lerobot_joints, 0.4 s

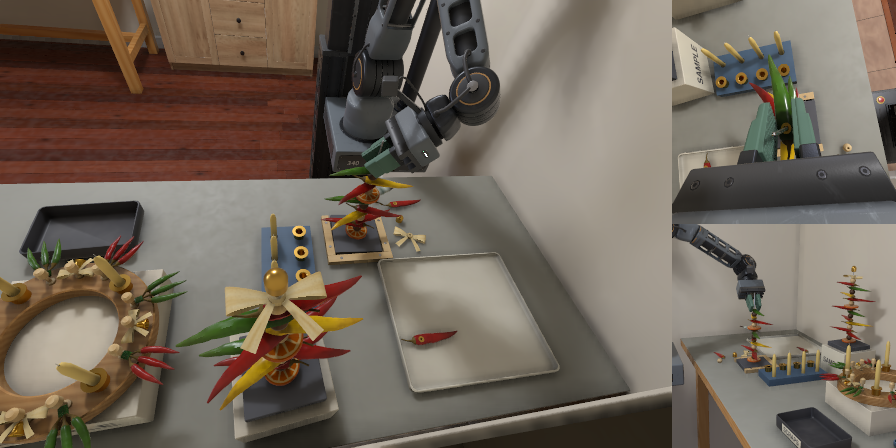R joints -6 8 113 -48 72 -63, 445 -94 1032, 1 -71 -71, -100 -1 0, 18. Torso joints 440. Base. Camera 854 -262 1392, -59 18 -78, 13 98 13
{"j1.pos": -5.8, "j2.pos": 7.9, "j3.pos": 113.4, "j4.pos": -47.9, "j5.pos": 71.8, "j6.pos": -63.3, "grip.pos": 19, "t1.pos": 439.8, "forward.pos": 0.0, "left.pos": 0.0, "turn_left.pos": 0.0}

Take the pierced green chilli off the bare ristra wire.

{"j1.pos": -5.8, "j2.pos": 5.9, "j3.pos": 110.8, "j4.pos": -46.9, "j5.pos": 74.9, "j6.pos": -66.8, "grip.pos": 16, "t1.pos": 439.9, "forward.pos": 0.0, "left.pos": 0.0, "turn_left.pos": 0.0}
